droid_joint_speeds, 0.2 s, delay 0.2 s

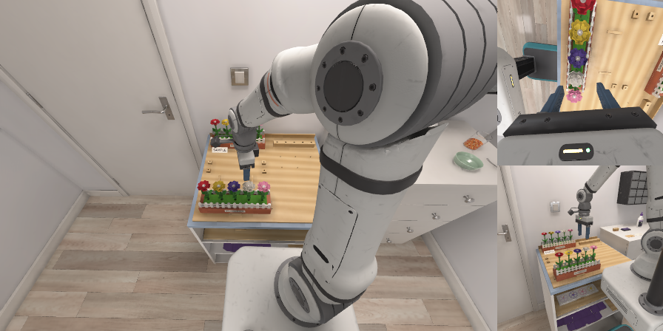R joints -27 9 126 0 45 -75, 406 179 267, 0 0 -100, 98 21 0, 63. Torso joints 587. Base. Head 2 51. Camera 0 152 793, 63 2 -78, 3 -100 0

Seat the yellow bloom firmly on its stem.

[0.58, -0.15, 0.04, -0.02, 0.11, -0.35, 0.09, 0.000, 0.000, 0.000, 0.00, 0.00, 0.00]
